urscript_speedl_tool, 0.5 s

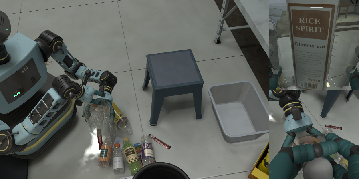R -200 995 760, 36 84 41, 87 -14 -47, 0, tips 19 21 109, 19 25 135, -19 18 134, -19 -18 134. L -205 1135 745, -15 9 -98, -99 0 15, 112, tips 19 66 129, 19 -65 131, -19 -59 132, -19 60 132. Camera 1477, -3 78 63, 100 4 0

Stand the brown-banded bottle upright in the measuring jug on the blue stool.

speedl(in_tool([-0.007, -0.003, 0.011, 0.00, 0.00, 0.00]), a=5) # right
rq_move(255) # right
set_thumb([0.000, 0.000, 0.000]) # right
set_index([0.000, 0.000, 0.000]) # right
set_middle([0.000, 0.000, 0.000]) # right
set_ring([0.000, 0.000, 0.000]) # right
speedl(in_tool([0.000, 0.000, 0.000, 0.00, 0.00, 0.00]), a=5) # left
rq_move(28) # left
set_thumb([0.000, 0.000, 0.000]) # left
set_index([0.000, 0.000, 0.000]) # left
set_middle([0.000, 0.000, 0.000]) # left
set_ring([0.000, 0.000, 0.000]) # left
